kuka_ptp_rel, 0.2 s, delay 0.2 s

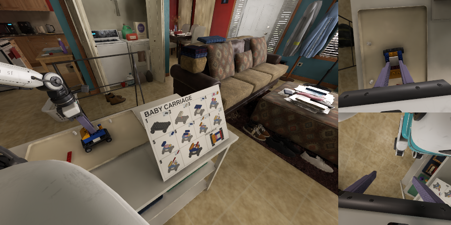R joints 114 52 -70 136 -51 104 -88, 242 -185 285, 0 0 -100, 0 100 0, 128. L joints 22 123 -60 102 -53 47 -43, 268 605 100, 16 -5 -99, -28 -96 0, 31. Torso joints 328. Base. Head 35 38. Camera 141 49 529, 65 45 -62, 57 -82 0

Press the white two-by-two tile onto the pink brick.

R: PTP_REL {A1 0.09, A2 -0.07, A3 0.04, A4 0.05, A5 0.10, A6 -0.02, A7 0.14}
L: PTP_REL {A1 -4.17, A2 -1.23, A3 4.56, A4 -1.44, A5 -2.20, A6 3.14, A7 2.94}
L: GRIP(0.0)
